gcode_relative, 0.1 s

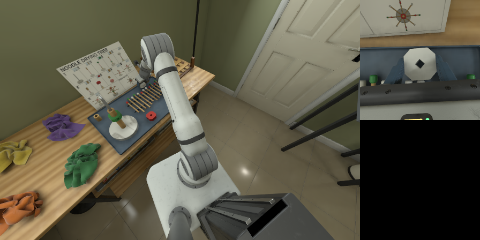R 793 22 48, 48 22 -85, 42 -91 0, 58. Base. Camera -13 116 673, 48 -26 -84, -47 -88 0

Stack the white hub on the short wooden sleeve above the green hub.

G91 G1 X-15.3 Y10.4 Z20.1 A-0.3 B-0.2 C2.4 S47.8
